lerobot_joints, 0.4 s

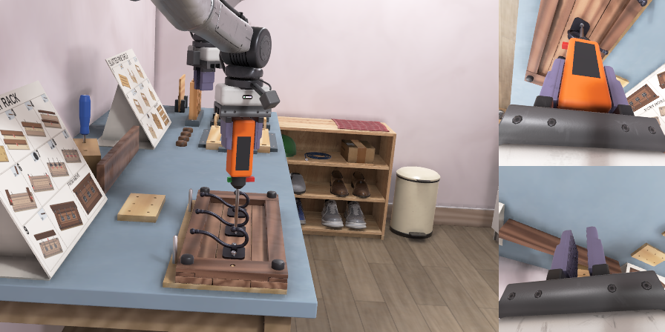R joints -46 61 -39 136 1 -65 28, 20 -290 229, 0 0 -100, -64 77 0, 15. L joints 5 60 -122 128 -23 -71 41, -90 278 207, 0 0 -100, 96 29 0, 42. Torso joints 763. Base. Camera -96 1432 462, -1 -97 -25, -100 0 6
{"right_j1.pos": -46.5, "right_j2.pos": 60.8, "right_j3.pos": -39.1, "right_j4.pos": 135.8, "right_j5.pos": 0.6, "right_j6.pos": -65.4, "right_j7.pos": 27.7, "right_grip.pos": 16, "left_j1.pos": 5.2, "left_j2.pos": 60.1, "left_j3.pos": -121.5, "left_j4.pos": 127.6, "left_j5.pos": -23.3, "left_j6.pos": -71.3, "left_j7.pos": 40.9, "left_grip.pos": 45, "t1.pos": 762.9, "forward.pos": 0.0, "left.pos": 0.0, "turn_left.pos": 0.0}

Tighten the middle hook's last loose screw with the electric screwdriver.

{"right_j1.pos": -46.6, "right_j2.pos": 61.0, "right_j3.pos": -39.1, "right_j4.pos": 136.0, "right_j5.pos": 0.6, "right_j6.pos": -65.4, "right_j7.pos": 27.8, "right_grip.pos": 16, "left_j1.pos": 5.3, "left_j2.pos": 59.8, "left_j3.pos": -121.4, "left_j4.pos": 127.0, "left_j5.pos": -22.9, "left_j6.pos": -71.1, "left_j7.pos": 40.9, "left_grip.pos": 34, "t1.pos": 762.4, "forward.pos": 0.1, "left.pos": 0.2, "turn_left.pos": 0.0}
